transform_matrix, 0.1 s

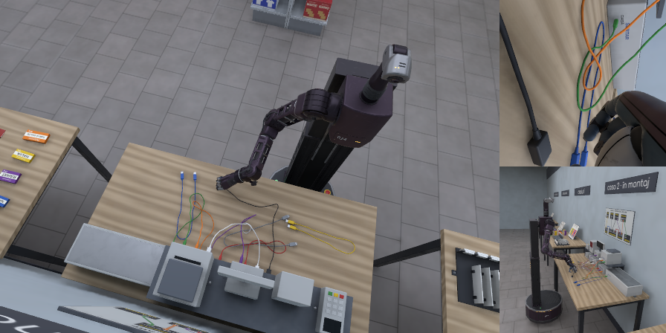R 257 -494 846, -35 -63 -69, 87 -49 0, 15, tips 14 20 90, 14 58 90, 5 37 62, -8 34 55, -18 33 50. Base. Camera 792 -308 2210, -43 -4 -90, -22 97 6
matrix: 0.343 0.871 -0.352 0.257 0.604 -0.491 -0.628 -0.494 -0.720 0.003 -0.694 0.846; gripper: 0.015; thumb: 0.014 0.020 0.090; index: 0.014 0.058 0.090; middle: 0.005 0.037 0.062; ring: -0.008 0.034 0.055; little: -0.018 0.033 0.050
base: 0.000 0.000 0.000

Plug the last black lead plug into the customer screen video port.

gripper: 0.020; thumb: 0.014 0.017 0.090; index: 0.014 0.062 0.091; ring: -0.008 0.034 0.056
